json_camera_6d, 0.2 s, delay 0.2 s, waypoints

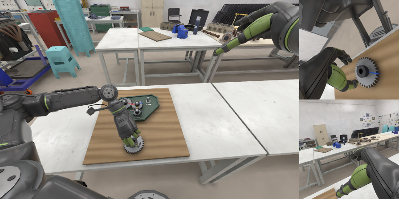R 211 -163 296, -37 -8 93, 65 -73 20, 96, tips 15 -12 123, 21 106 124, 4 106 125, -13 107 122, -28 104 102. L -78 170 511, 31 61 73, -30 -67 68, 52, tips 15 -13 124, 24 -80 126, 7 -80 125, -10 -40 66, -22 -39 60. Base. Camera 565, 0 -72 -69
{"right": {"position": [0.211, -0.163, 0.296], "rotation": [-0.664, -0.675, -0.320, 0.650, -0.734, 0.199], "gripper": 0.096, "thumb": [0.015, -0.012, 0.123], "index": [0.021, 0.106, 0.124], "middle": [0.004, 0.106, 0.125], "ring": [-0.013, 0.107, 0.122], "little": [-0.028, 0.104, 0.102]}, "left": {"position": [-0.078, 0.170, 0.511], "rotation": [-0.902, 0.432, 0.029, -0.297, -0.666, 0.684], "gripper": 0.052, "thumb": [0.015, -0.013, 0.124], "index": [0.024, -0.080, 0.126], "middle": [0.007, -0.080, 0.125], "ring": [-0.010, -0.040, 0.066], "little": [-0.022, -0.039, 0.060]}, "base": [0.000, 0.000, 0.000]}

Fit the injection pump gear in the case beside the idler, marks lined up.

{"right": {"position": [0.211, -0.163, 0.295], "rotation": [-0.664, -0.675, -0.321, 0.650, -0.734, 0.198], "gripper": 0.096, "thumb": [0.015, -0.012, 0.123], "index": [0.021, 0.106, 0.124], "middle": [0.004, 0.106, 0.125], "ring": [-0.013, 0.107, 0.122], "little": [-0.028, 0.104, 0.102]}, "left": {"position": [-0.078, 0.178, 0.520], "rotation": [-0.901, 0.432, 0.028, -0.298, -0.666, 0.684], "gripper": 0.051, "thumb": [0.015, -0.013, 0.124], "index": [0.024, -0.080, 0.126], "middle": [0.007, -0.080, 0.125], "ring": [-0.010, -0.040, 0.066], "little": [-0.021, -0.039, 0.060]}, "base": [0.000, 0.000, 0.000]}
